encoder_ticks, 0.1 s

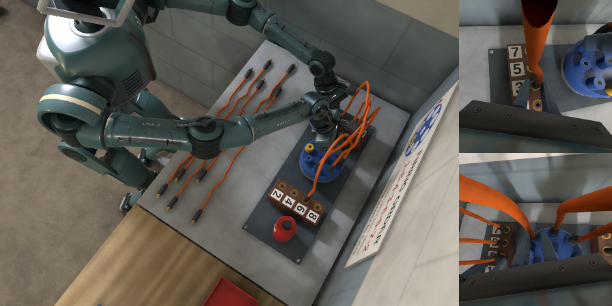R joints 91 -3 -104 36 73 -59 54, 724 -38 123, 58 -6 -82, -10 -99 0, 22. L joints 78 15 -82 45 87 -51 -14, 710 78 69, 44 -38 -81, -65 -76 0, 23. Torso joints 331. Base. Camera 481 -600 1139, -6 42 -90, 98 21 3
3082,2017,869,2462,2883,1375,2659,22,2936,2215,1119,2556,3036,1471,1884,23,331,0,0,2048

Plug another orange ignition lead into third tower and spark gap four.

3090,2023,871,2476,2882,1368,2664,22,2941,2223,1119,2570,3033,1465,1892,23,331,0,0,2048
